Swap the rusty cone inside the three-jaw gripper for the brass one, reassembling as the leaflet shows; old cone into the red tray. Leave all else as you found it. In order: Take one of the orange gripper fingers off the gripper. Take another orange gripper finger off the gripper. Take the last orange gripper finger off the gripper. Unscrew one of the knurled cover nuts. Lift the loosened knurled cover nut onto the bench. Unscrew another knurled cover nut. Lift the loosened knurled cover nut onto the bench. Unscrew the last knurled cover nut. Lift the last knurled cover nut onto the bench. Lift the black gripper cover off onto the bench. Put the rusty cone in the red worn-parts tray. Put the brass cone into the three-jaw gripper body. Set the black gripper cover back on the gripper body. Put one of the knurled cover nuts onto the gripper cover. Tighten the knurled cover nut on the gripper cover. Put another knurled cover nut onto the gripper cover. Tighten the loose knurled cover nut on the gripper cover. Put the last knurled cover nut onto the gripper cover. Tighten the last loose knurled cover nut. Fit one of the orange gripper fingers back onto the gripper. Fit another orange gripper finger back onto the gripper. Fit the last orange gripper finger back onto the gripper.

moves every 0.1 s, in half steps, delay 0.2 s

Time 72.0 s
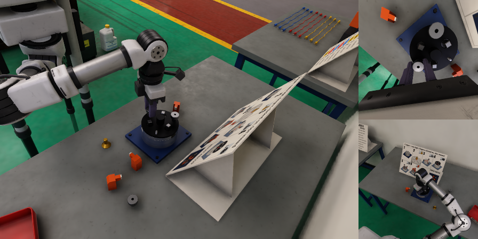C545 R491633389500600501552500414026e411599355

R498500501498374501500e500498500
R500500500498374501500e502504499
R500500500498376501500e499494502
R500498500498376501500e500500500
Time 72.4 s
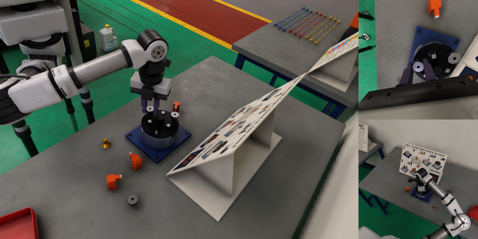C545 R491633389500600501599500488026e411599355

R500500500498374501500e496494501
R500498500500374500500e502504499
R500498500498374501500e500498500
R500498500498374501500
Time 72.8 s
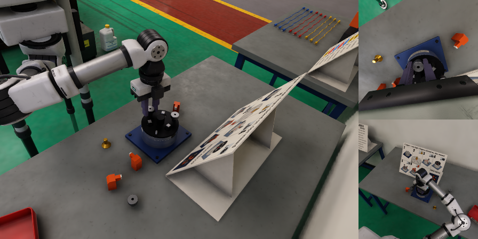C545 R491633389500600500572500570026e411599355

R500498500498382501514e513524494
R500500500498424501509
hold
hold
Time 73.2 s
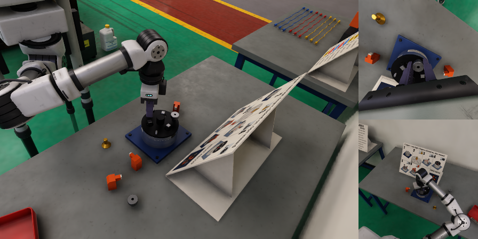C545 R491633389500600500502500600026e412602354

hold
hold
R500500500500508500500
R500500500500548500500
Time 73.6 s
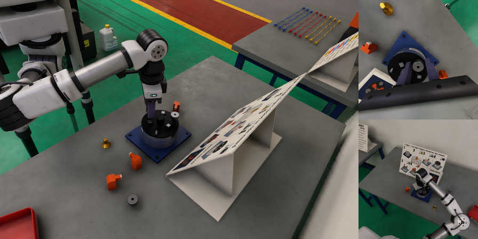C545 R491633389500600500480500598035e413603354

R500500500500594500500
R498500501502620499500
R500498500502626499500e477450515
R500500500502626499500
